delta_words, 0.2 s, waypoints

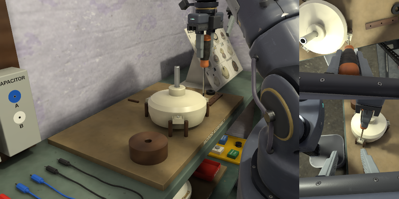R 288 128 913, -40 71 -58, -83 -1 56, 46. L 166 177 838, 0 100 0, 79 0 61, 29. Base. Camera 405, -1 37 93, 100 3 0

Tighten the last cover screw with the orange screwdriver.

R right 0 tipaway 0 L right 2 down 4 away 1 cw 29 close 28 B500500500
